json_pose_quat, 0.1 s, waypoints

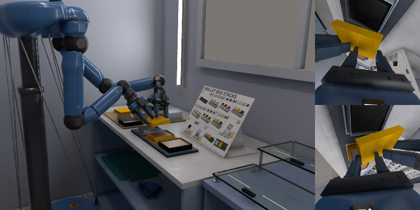R 445 -234 102, 51 -40 -76, 85 37 38, 41. L 528 -215 106, -19 -58 -79, 95 9 -29, 52. Base. Camera -181 -1633 513, 42 88 -21, 90 -43 1
{"right": {"position": [0.445, -0.234, 0.102], "rotation": [0.346, 0.562, 0.751, -0.009], "gripper": 0.041}, "left": {"position": [0.528, -0.215, 0.106], "rotation": [0.117, 0.606, 0.728, -0.299], "gripper": 0.052}, "base": [0.000, 0.000, 0.000]}

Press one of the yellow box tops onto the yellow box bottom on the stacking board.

{"right": {"position": [0.448, -0.234, 0.103], "rotation": [0.351, 0.559, 0.751, -0.002], "gripper": 0.039}, "left": {"position": [0.525, -0.216, 0.105], "rotation": [0.112, 0.604, 0.728, -0.304], "gripper": 0.051}, "base": [0.005, 0.001, -0.022]}
